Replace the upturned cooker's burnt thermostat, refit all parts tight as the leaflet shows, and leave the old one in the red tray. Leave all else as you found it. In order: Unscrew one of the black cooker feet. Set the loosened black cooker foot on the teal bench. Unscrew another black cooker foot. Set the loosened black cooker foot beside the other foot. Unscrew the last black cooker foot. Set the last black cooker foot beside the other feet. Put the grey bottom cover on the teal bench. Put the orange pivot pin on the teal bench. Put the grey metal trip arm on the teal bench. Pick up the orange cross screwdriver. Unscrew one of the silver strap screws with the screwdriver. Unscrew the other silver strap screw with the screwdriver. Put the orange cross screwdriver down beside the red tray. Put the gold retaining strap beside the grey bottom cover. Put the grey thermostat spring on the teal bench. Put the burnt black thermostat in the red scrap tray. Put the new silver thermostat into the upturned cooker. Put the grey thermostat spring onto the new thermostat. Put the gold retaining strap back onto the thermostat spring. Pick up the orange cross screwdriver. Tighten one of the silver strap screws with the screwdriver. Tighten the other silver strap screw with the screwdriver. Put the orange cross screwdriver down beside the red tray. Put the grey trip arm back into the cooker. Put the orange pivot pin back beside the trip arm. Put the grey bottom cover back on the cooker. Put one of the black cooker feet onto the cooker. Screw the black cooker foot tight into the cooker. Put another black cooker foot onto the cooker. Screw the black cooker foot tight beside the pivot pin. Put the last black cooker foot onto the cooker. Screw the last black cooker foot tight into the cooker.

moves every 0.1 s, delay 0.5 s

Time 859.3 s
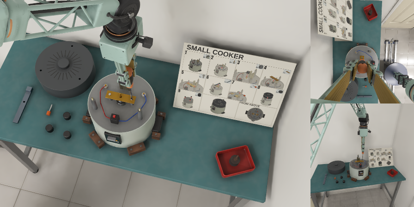C564 R478757397501600498459499409032e402617325

R501503500500541500500
R501503500500541500500
R501503500500541500500
R501503500500540500500
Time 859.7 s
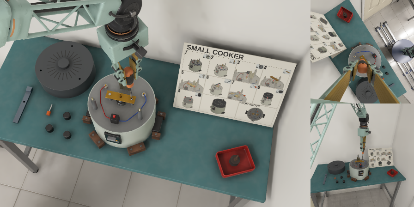C564 R478757397500600498415499448032e403618326

R501503499500537500500
R501503499501524500500
hold
hold
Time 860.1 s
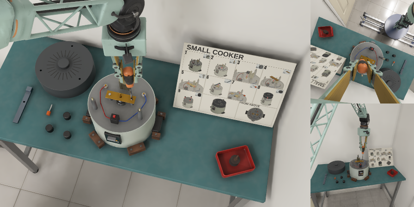C564 R479757397499600498400499506032e404619326

hold
R500499500
R500495500500498500500
R499495501500484500500
